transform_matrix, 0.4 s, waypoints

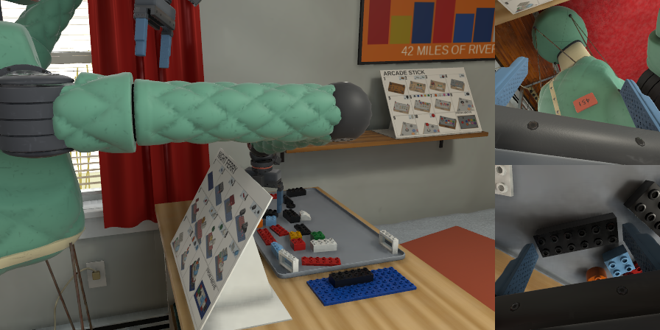R 749 32 838, 0 0 -100, 54 -84 0, 100. L 363 -92 1310, -21 -15 -97, -72 -65 26, 110. Base. Camera -42 -1020 1336, 55 79 -27, 82 -58 -2
right matrix: 0.840 0.542 0.005 0.749 0.542 -0.840 0.002 0.032 0.005 0.001 -1.000 0.838; gripper: 0.100
left matrix: 0.665 -0.717 -0.211 0.363 -0.747 -0.649 -0.148 -0.092 -0.030 0.256 -0.966 1.310; gripper: 0.110
base: 0.000 0.000 0.000

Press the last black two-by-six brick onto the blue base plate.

right matrix: 0.840 0.542 0.003 0.749 0.542 -0.840 0.000 0.033 0.002 0.002 -1.000 0.837; gripper: 0.060
left matrix: 0.664 -0.717 -0.212 0.365 -0.747 -0.648 -0.150 -0.090 -0.030 0.258 -0.966 1.310
